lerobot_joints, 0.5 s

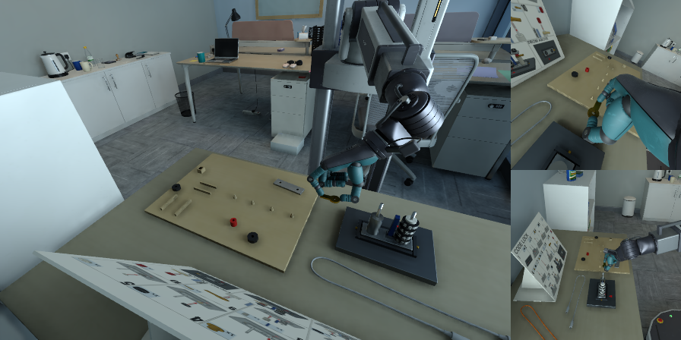R joints -17 78 74 -46 -72 120, 666 44 77, 36 -1 -93, 10 -99 5, 14, tips 17 24 105, 17 72 105, 7 34 77, -8 29 69, -18 31 62. Torso joints 690. Base. Camera 1068 87 443, -70 -40 -59, -46 89 -6
{"j1.pos": -16.6, "j2.pos": 77.8, "j3.pos": 74.3, "j4.pos": -45.8, "j5.pos": -72.2, "j6.pos": 119.9, "grip.pos": 15, "thumb_x.pos": 16.9, "thumb_y.pos": 23.9, "thumb_z.pos": 104.5, "index_x.pos": 16.9, "index_y.pos": 72.2, "index_z.pos": 105.3, "middle_x.pos": 6.8, "middle_y.pos": 33.6, "middle_z.pos": 77.0, "ring_x.pos": -7.8, "ring_y.pos": 29.4, "ring_z.pos": 69.3, "little_x.pos": -17.5, "little_y.pos": 30.8, "little_z.pos": 62.0, "t1.pos": 689.7, "forward.pos": 0.0, "left.pos": 0.0, "turn_left.pos": 0.0}

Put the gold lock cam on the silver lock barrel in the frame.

{"j1.pos": -16.9, "j2.pos": 81.5, "j3.pos": 73.3, "j4.pos": -45.9, "j5.pos": -74.7, "j6.pos": 116.2, "grip.pos": 0, "thumb_x.pos": 16.9, "thumb_y.pos": 26.8, "thumb_z.pos": 103.6, "index_x.pos": 17.2, "index_y.pos": 69.2, "index_z.pos": 104.2, "middle_x.pos": 6.8, "middle_y.pos": 33.7, "middle_z.pos": 77.6, "ring_x.pos": -8.4, "ring_y.pos": 29.3, "ring_z.pos": 68.9, "little_x.pos": -17.0, "little_y.pos": 31.0, "little_z.pos": 62.4, "t1.pos": 689.7, "forward.pos": 0.0, "left.pos": 0.0, "turn_left.pos": 0.0}
